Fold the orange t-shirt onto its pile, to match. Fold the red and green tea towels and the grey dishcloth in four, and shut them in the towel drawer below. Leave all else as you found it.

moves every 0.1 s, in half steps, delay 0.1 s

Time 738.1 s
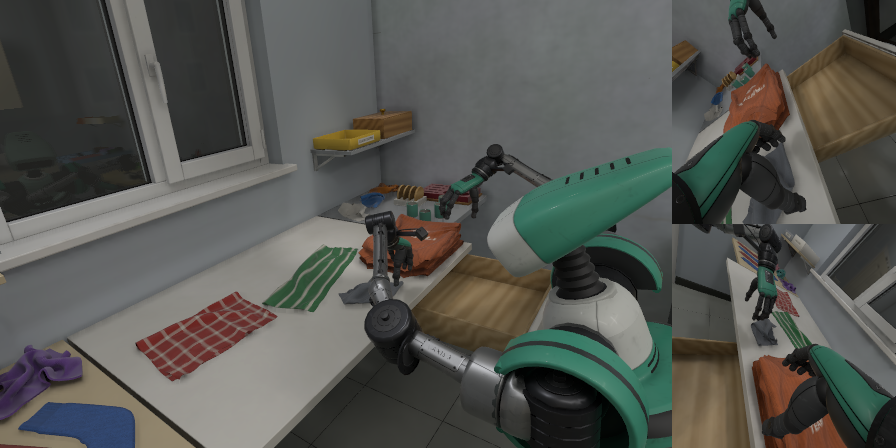C520 R592619566485599498403484480083t515497624i521596626m504596625r487597622l472597606e661608511 L535640512501600502452502412084t515503624i521404626m504404626r487403622l473404607e515619412

R524486506502504499500e512488491
R526484507502506499500e512490491
R531486507504508499500e514494492
R533486507504508499500e514494492
R534486506502508499500e516498492
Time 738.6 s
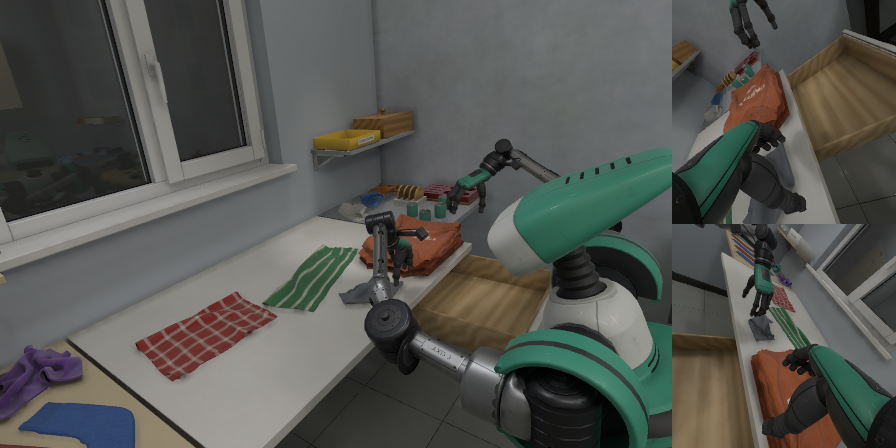C520 R599616568485599501402486485083t515497624i521596626m504596625r487597622l472597606e664606509 L535640512501600502452502412084t515503624i521404626m504404626r487403622l473404607e515619412

R537488507501508502500e515498490
R537488507501508502500e516498492
R539490506501508502500e514500492
R539492506500508500500e515502490 L500498500
R539496506501508502500e516506492
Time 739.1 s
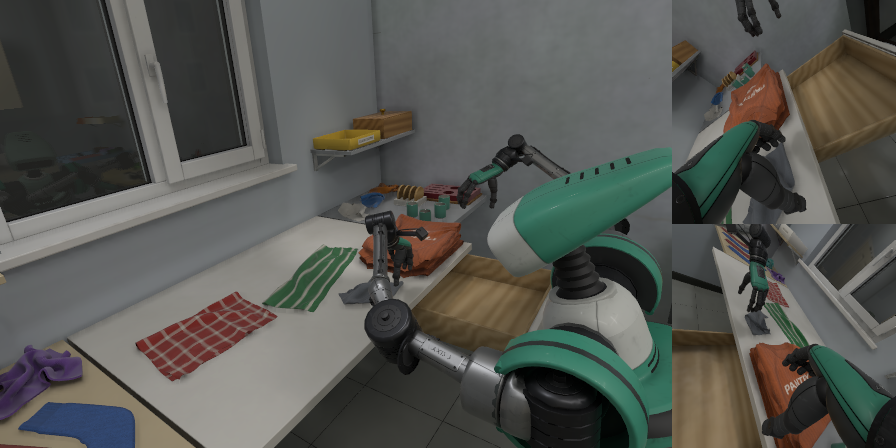C520 R608614570484599502402484492083t515497624i521596626m504596625r487597622l472597606e669606507 L535640512501600502452502412084t515503624i521404626m504404626r487403622l473404607e515619412

R536498505499508503500e514510492
R533500502497508503500e512512493
R531502503497506503500e510510492
R527504503497506503500e509510495
R524506501497504503500e507512495
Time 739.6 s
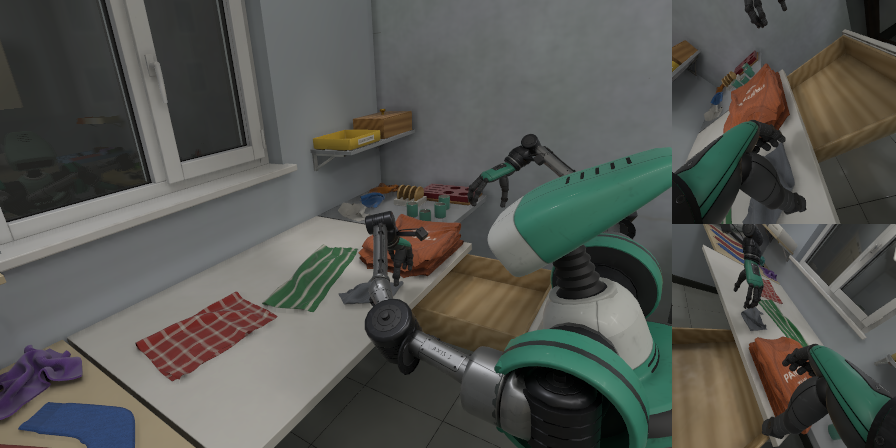C520 R616614571481598501402481499083t515497624i521596626m504596625r487597622l472597606e672609505 L535640512501600502452502412084t515503624i521404626m504404626r487403622l473404607e515619412

R520508501497504503500e506516498
R513508499497502503500e502516499
R506510500495502504500e502514499
R502510499495500504500e501512502
R497506499498498505500e500506500
